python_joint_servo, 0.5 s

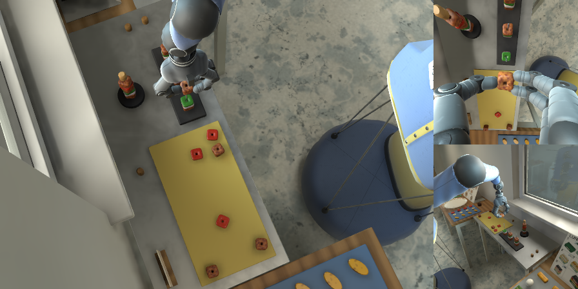R joints 121 34 -117 111 -72 20 -28, 717 -163 205, 1 0 -100, -98 -21 -1, 24, tips 0 -25 158, 15 22 160, -15 21 160. Torso joints 623. Base. Camera 717 324 1342, -4 -28 -96, -99 15 0
arm.servo_j([2.120, 0.590, -2.047, 1.945, -1.264, 0.353, -0.484])
arm.gripper.move(0.024)
arm.move_thumb(0.000, -0.025, 0.158)
arm.move_index(0.015, 0.022, 0.160)
arm.move_middle(-0.015, 0.021, 0.160)
torso.move(0.623)
base.move(0.000, 0.000, 0.000)

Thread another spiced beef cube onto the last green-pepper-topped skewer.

arm.servo_j([2.128, 0.613, -2.058, 1.936, -1.280, 0.354, -0.526])
arm.gripper.move(0.010)
arm.move_thumb(0.000, -0.021, 0.157)
arm.move_index(0.015, 0.019, 0.159)
arm.move_middle(-0.015, 0.018, 0.158)
